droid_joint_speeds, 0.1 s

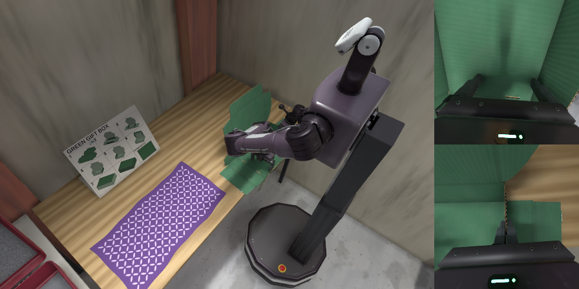R joints -33 6 6 111 -14 -54 13, 350 -269 840, 39 0 -92, 0 -100 0, 3. L joints 54 6 -110 79 -58 -30 69, 302 -23 795, 0 0 -100, -100 2 0, 109. Torso joints 886. Base. Camera -83 854 2073, 40 -50 -77, -77 -64 1

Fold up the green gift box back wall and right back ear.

[-0.07, 0.00, -0.07, 0.01, 0.21, 0.06, 0.00, 0.95, 0.00, 0.00, 0.00, 0.00, 0.00, 0.00, 0.00, 0.00, 0.000, 0.000, 0.000, 0.00]
